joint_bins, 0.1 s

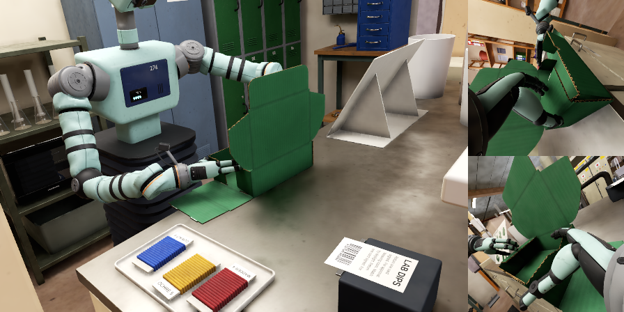R joints 26 18 -3 90 109 -62 32, 531 -82 67, -13 98 -12, 98 15 11, 81, tips 13 -27 93, 18 104 94, 9 108 93. L joints 55 52 -40 106 81 -58 -19, 560 110 90, 57 -4 -82, -15 98 -14, 57, tips 12 -5 105, 18 -75 105, 3 -74 105. Torso joints 265. Base. Camera 1175 -693 456, -65 65 -39, 73 68 -9

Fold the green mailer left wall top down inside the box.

128 128 128 128 128 128 128 255 128 128 128 128 128 128 127 127 128 132 127 127 119 144 125 105 188 128 128 128 128 128 128 128 128 128 128 128 128 128
